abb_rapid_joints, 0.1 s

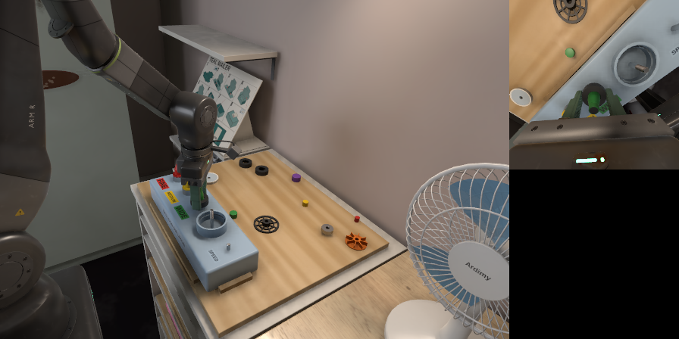R joints -26 29 103 0 47 65, 447 118 983, 0 0 -100, -63 -78 0, 43. Torso joints 508. Base. Camera 200 -486 1464, 48 71 -52, 85 -53 5
MoveAbsJ [-26.1,29.4,103.1,0.3,47.3,65.0], vmax, fine, tool0;
g_MoveTo 42.8;
Set_torso [508.2];
Set_base [0.0,0.0,0.0];

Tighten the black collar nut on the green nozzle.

MoveAbsJ [-26.1,29.4,103.3,0.2,47.1,95.0], vmax, fine, tool0;
g_MoveTo 31.6;
Set_base [0.0,0.1,0.0];
